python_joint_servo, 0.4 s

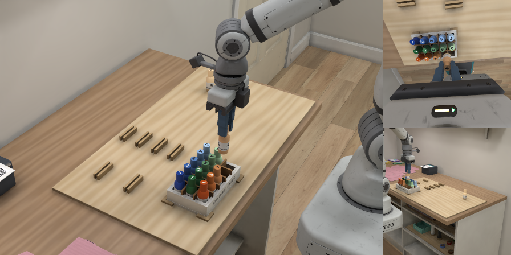R joints -30 0 125 0 55 27, 376 182 171, 0 0 -100, 4 -100 0, 16. Torso joints 405. Camera -103 1093 894, 43 -69 -58, -84 -55 3
arm.servo_j([-0.522, 0.004, 2.175, -0.001, 0.960, 0.479])
arm.gripper.move(0.016)
torso.move(0.405)

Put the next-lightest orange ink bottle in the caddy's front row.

arm.servo_j([-0.561, 0.063, 2.237, 0.004, 0.842, 0.515])
arm.gripper.move(0.000)
